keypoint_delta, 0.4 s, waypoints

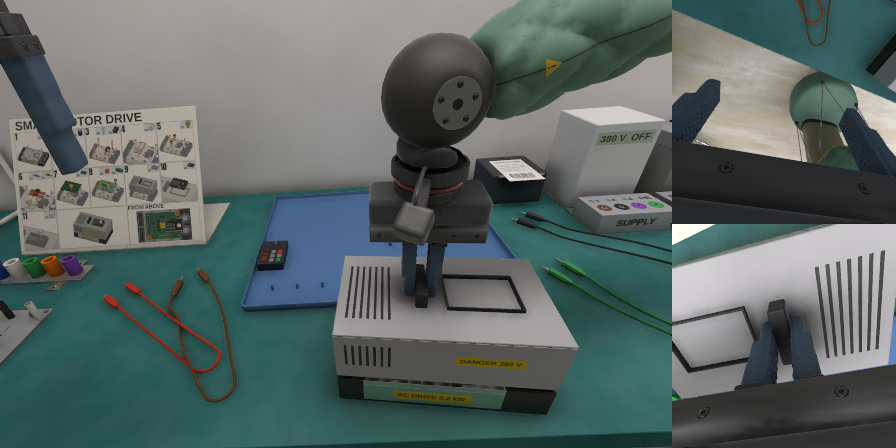R 78 267 288, 0 100 0, -99 0 13, 13. L -255 68 215, 0 100 0, 99 0 16, 110. Camera 1251, -4 53 85, 100 7 0

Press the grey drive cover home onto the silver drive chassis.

R500506500489500501514500498 L500500500
